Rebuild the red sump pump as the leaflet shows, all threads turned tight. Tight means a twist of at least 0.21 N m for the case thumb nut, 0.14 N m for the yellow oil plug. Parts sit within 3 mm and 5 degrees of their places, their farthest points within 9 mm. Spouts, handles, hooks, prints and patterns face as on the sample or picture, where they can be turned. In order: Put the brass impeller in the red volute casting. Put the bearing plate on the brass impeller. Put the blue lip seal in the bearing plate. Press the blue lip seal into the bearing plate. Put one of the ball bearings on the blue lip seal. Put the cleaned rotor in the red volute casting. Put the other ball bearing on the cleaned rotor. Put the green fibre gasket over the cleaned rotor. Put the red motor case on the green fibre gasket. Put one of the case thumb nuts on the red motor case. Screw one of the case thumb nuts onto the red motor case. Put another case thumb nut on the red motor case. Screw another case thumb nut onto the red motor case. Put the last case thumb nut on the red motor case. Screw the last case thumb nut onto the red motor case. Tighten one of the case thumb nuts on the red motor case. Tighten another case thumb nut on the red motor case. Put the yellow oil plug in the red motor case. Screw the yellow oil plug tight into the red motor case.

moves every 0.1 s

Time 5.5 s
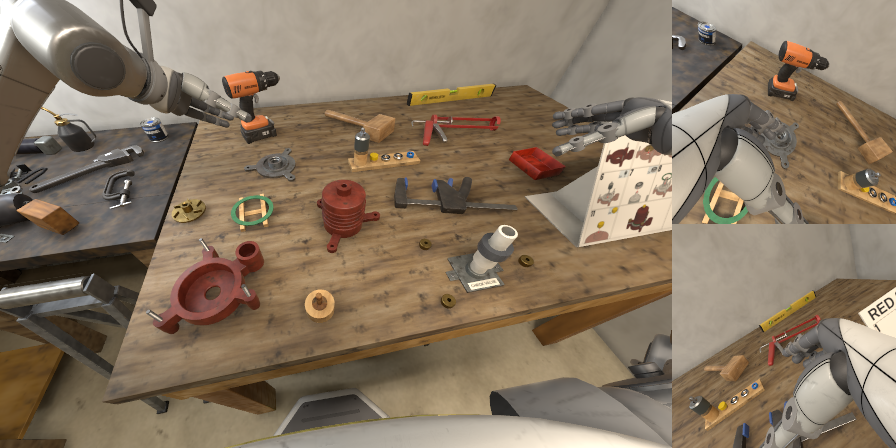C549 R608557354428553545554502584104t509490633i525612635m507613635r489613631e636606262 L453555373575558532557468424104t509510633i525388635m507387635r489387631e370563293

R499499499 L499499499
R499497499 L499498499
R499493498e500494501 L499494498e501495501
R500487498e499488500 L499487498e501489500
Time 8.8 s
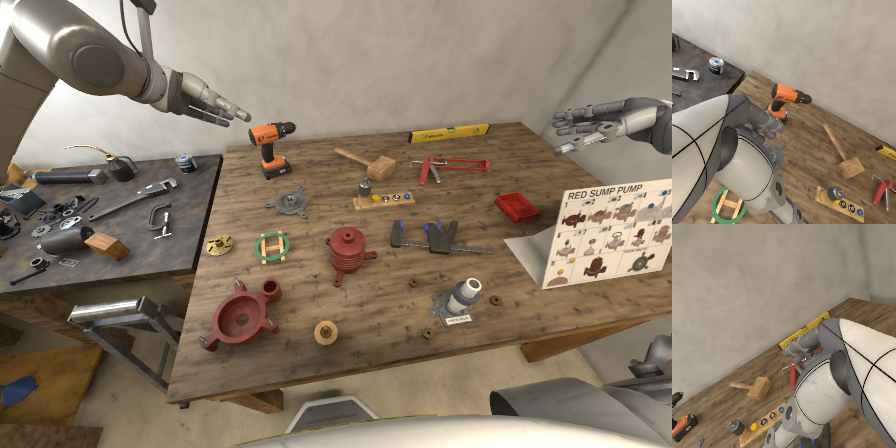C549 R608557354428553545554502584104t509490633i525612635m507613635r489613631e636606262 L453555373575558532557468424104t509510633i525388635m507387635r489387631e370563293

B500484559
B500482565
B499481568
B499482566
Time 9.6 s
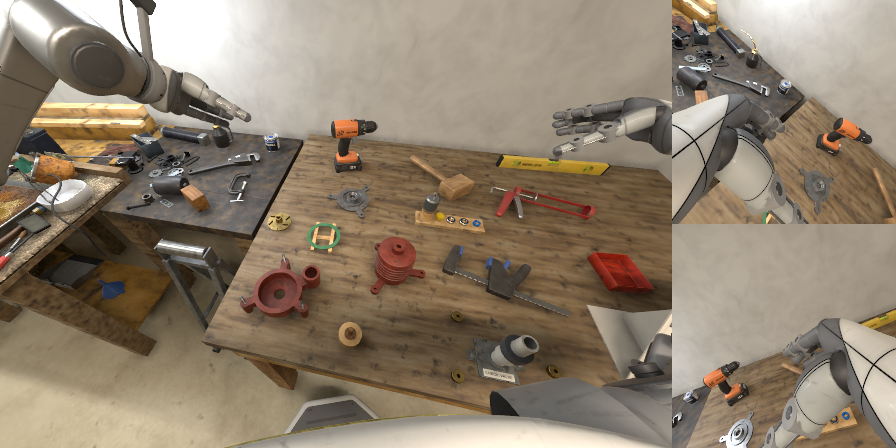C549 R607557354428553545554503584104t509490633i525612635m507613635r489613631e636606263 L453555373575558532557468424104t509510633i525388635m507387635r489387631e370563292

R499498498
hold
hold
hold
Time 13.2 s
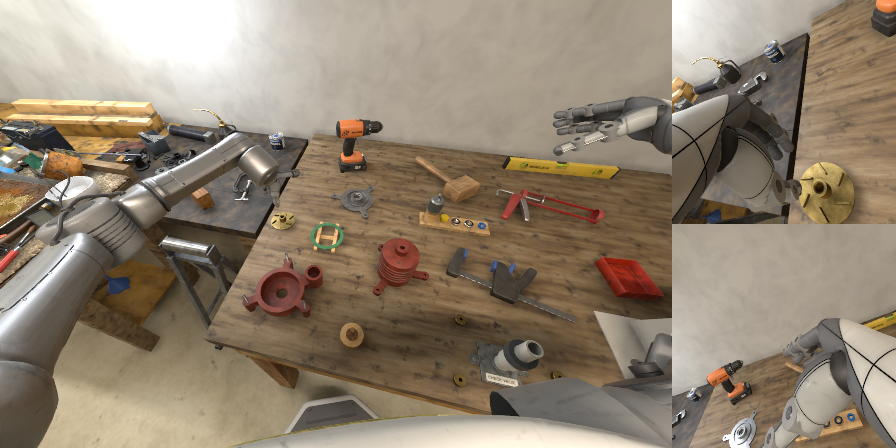C549 R607556353428553545554503584104t509490633i525612635m507613635r489613631e636606262 L453643403501600499530499405033t515474634i526425635m507425635r489457571e403580312

hold
hold
hold
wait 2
L498498498
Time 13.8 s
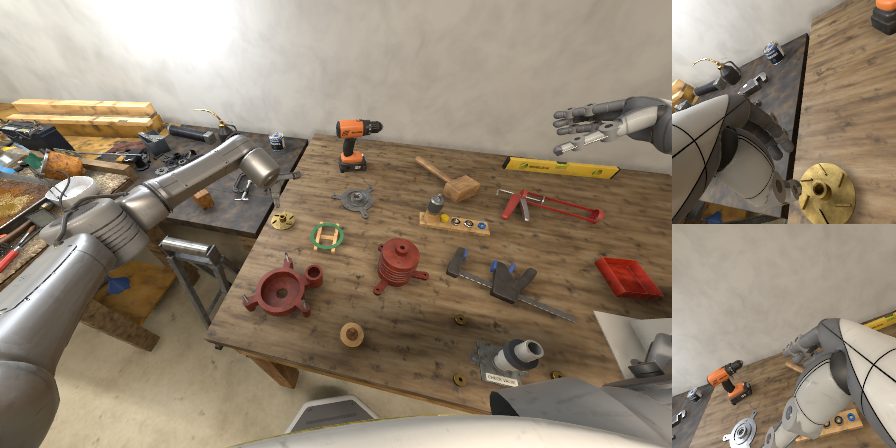C549 R607556353428553545554503584104t509490633i525612635m507613635r489613631e636606262 L453645404500600500529500404033t515474634i526424635m507425635r489457571e403580313

L498498497
hold
hold
hold
L503504494
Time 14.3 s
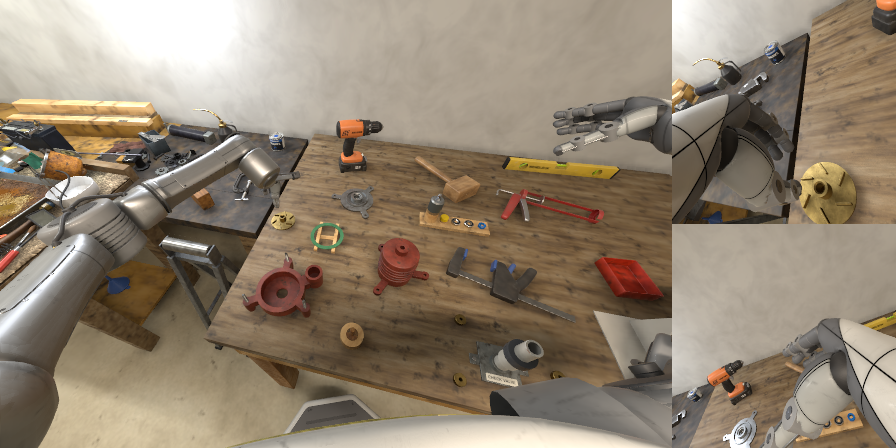C549 R607556353428553545554503584104t509490633i525612635m507613635r489613631e636606262 L452645404500600500530500404033t515474634i526424635m507425635r489457571e403580312

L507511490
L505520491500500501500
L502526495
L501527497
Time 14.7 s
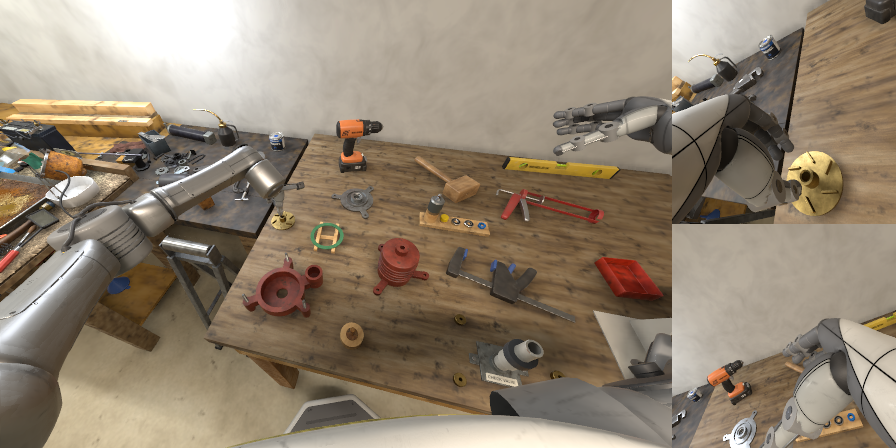C549 R607556353428553545554503584104t509490633i525612635m507613635r489613631e636606262 L454653401500600500530500404033t515474634i526424635m507425635r489457571e404584312

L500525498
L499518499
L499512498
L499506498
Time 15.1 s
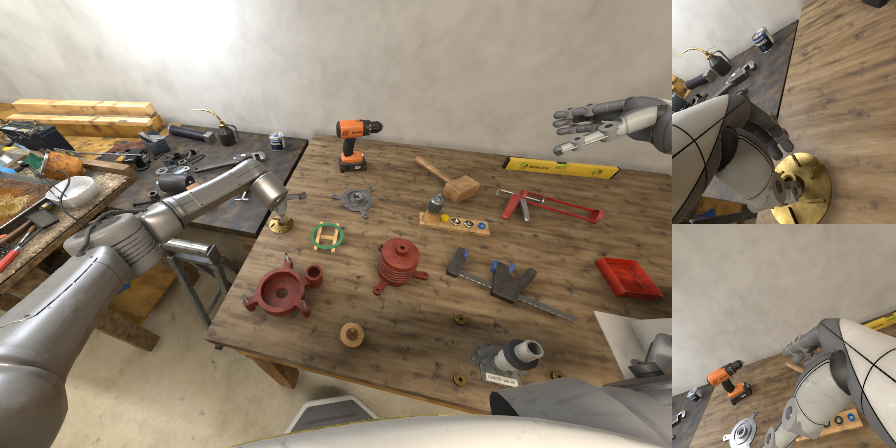C549 R607556354428553545554503584104t509490633i525612635m507613635r489613631e636606262 L455661401500600500529500404035t514476634i526424635m507425635r489457571e407588311

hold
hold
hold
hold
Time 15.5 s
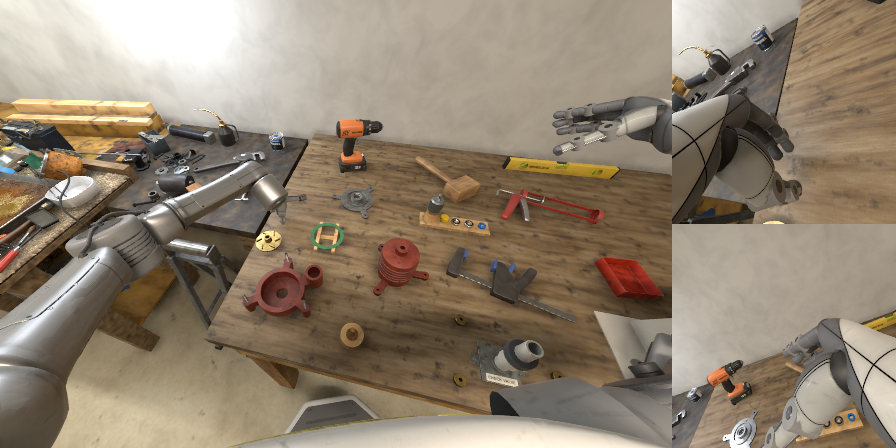C549 R607556354428553545554503584104t509490633i525612635m507613635r489613631e636606262 L455662401500600500530500404034t514474634i526424635m507425635r489457571e407588311

L499498498
L499495498
L499489499
L499482499
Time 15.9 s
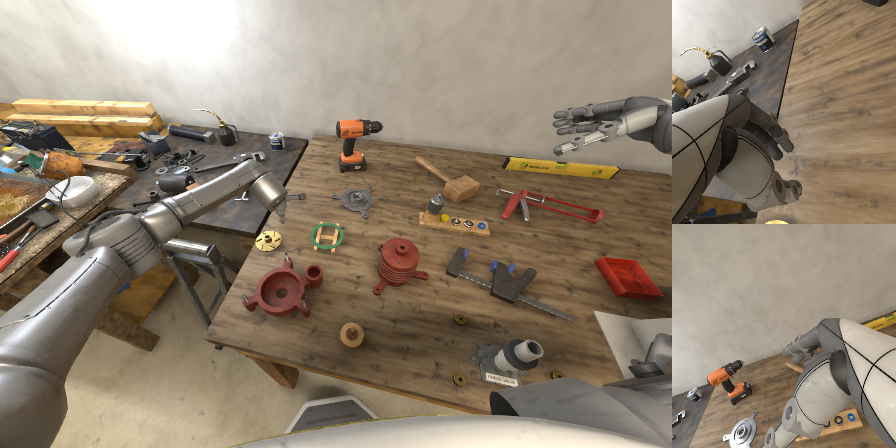C549 R607556353428553545554503584104t509490633i525612635m507613635r489613631e636606262 L455661401500600500530500404034t514474634i526424635m507425635r489457571e406587311

L499476499
L500474499e497492502
L499475499
L499480498
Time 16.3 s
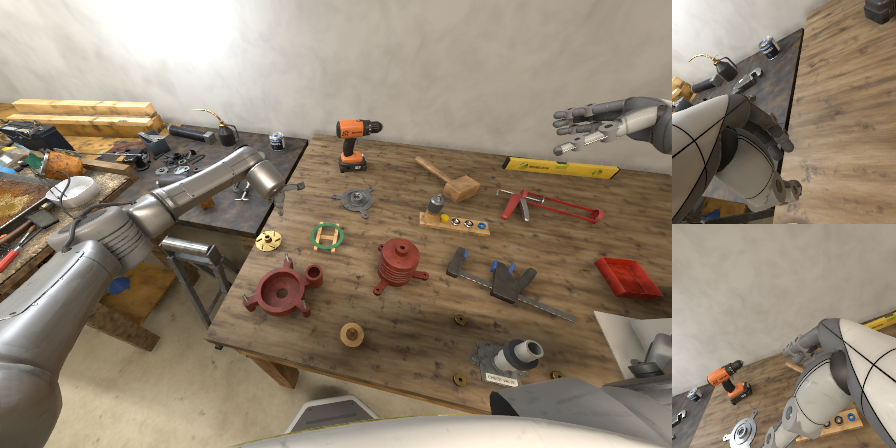C549 R607556353428553545554503584104t509490633i525612635m507613635r489613631e636606262 L455651401500600500530500404034t514474634i526424635m507425635r489457571e403583312

L499485499
L499491499
hold
hold
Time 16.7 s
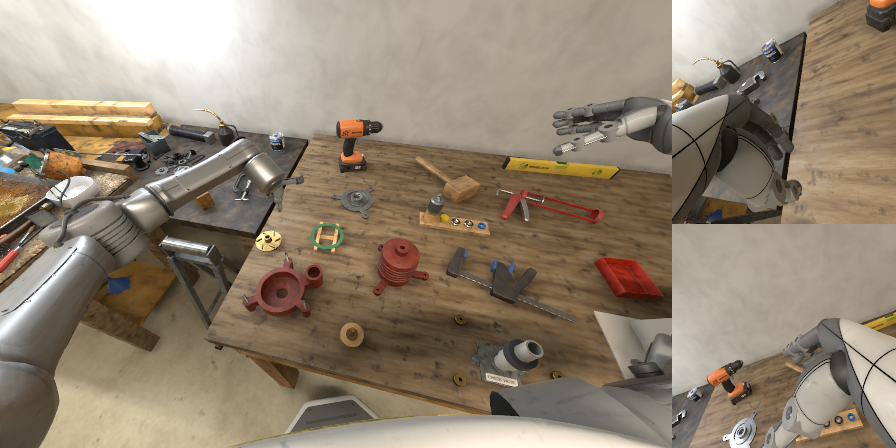C549 R607556354428553545554503584104t509490633i525612635m507613635r489613631e636606262 L455646401500600500530500404034t514474634i526424635m507425635r489457571e403581312

hold
L496499489500503500500
L492499479500506500500
L487499468500509499500
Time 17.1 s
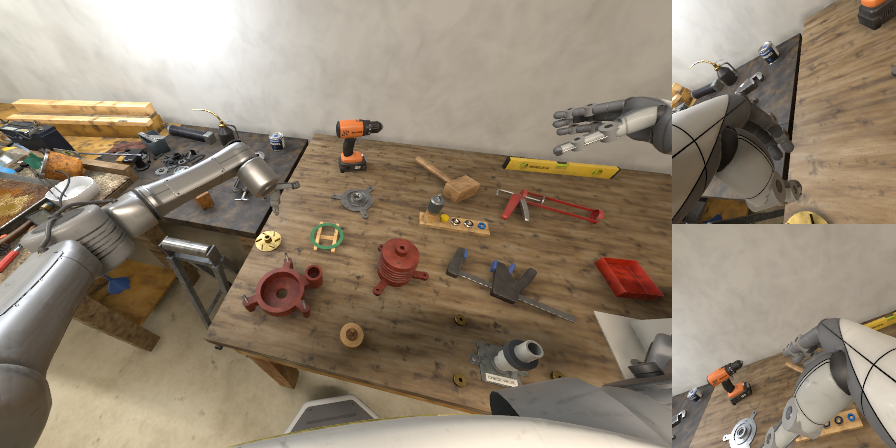C549 R607557353428553545554503584104t509490633i525612635m507613635r489613631e636606262 L452646395499600500524500403034t514474634i526424635m507425635r489457571e398581309

L484499461500512499500
L484499462500512500500
L487500467499510500500e473500478
L490500475499508500500
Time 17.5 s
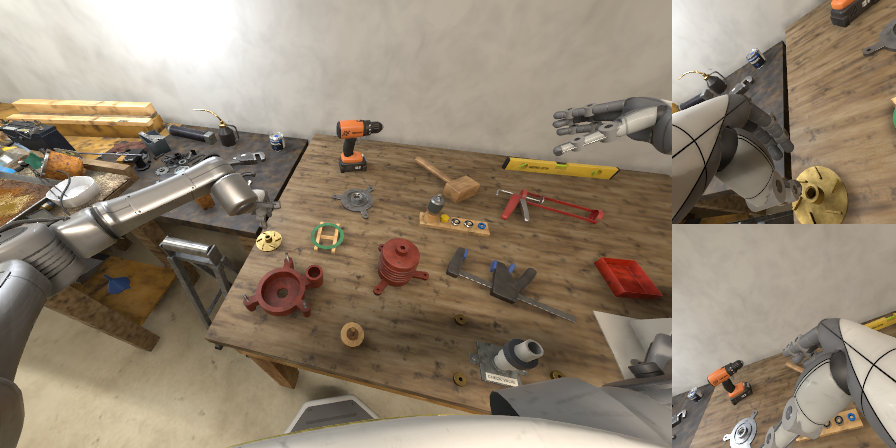C549 R608556354428553545554502584104t509490633i525612635m507613635r489613631e637606262 L447646381500600501507501400034t514474634i526424635m507425635r489457571e383581300

L493500483499505500500
L496500491
L499499497499501499500
hold
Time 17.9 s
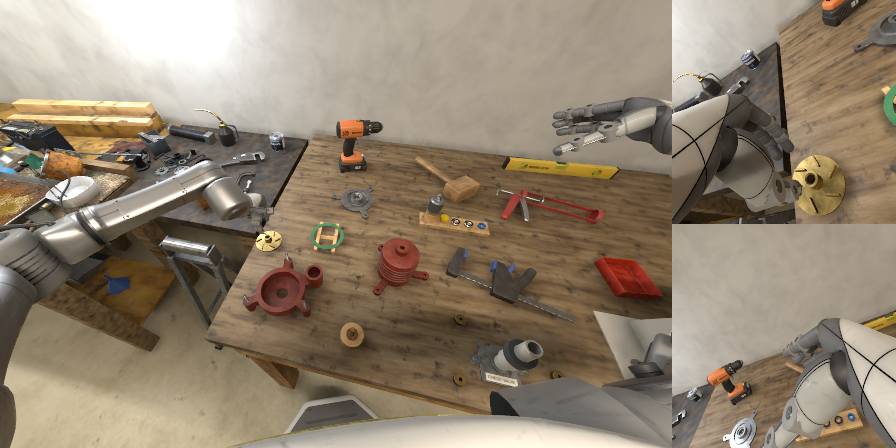C549 R608557354428553545554503584104t509490633i525612635m507613635r489613631e636606262 L445646377500600500504500400034t514474634i526424635m507425635r489457571e379580296

L499499499500500500500
hold
L500500498
L500506499
L499514499
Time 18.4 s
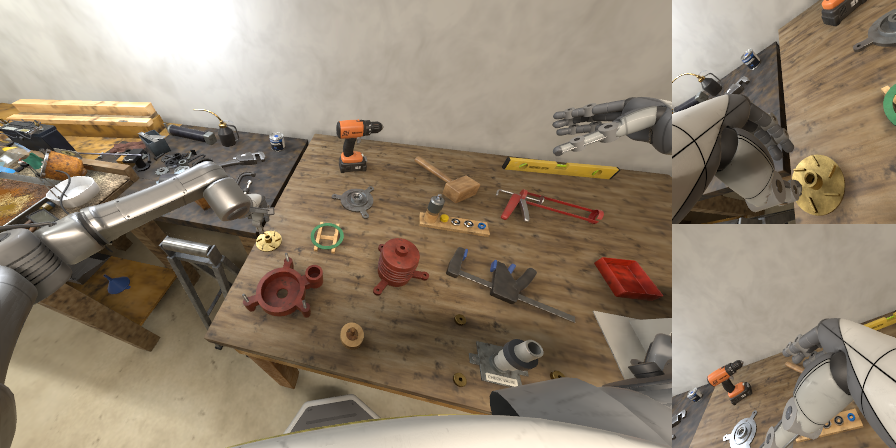C549 R608557354428553545554503584104t509490633i525612635m507613635r489613631e636606262 L445647377500600500504500400034t514474634i526424635m507425635r489457571e379581296

L499521499
L499525499
L499524499
L499520499501500500500
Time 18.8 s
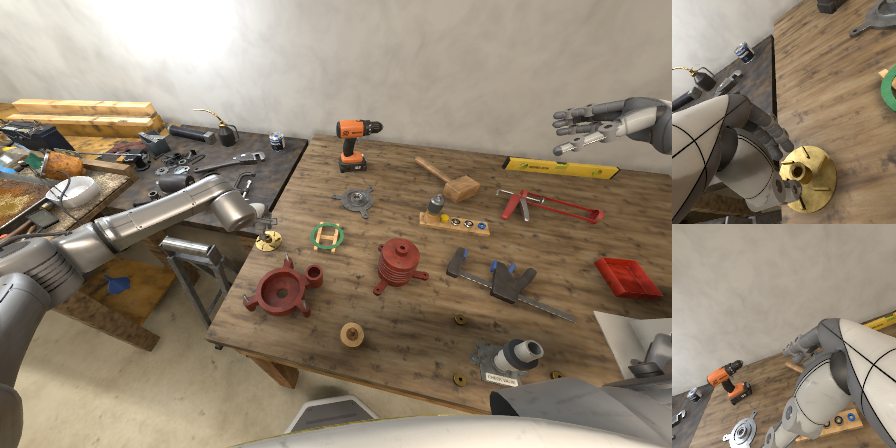C549 R608557354428553545554503584104t509490633i525612635m507613635r489613631e636606262 L445657378500600499504499400034t514474634i526424635m507425635r489457571e382586296

L500515499
L499510499
L499504499
hold
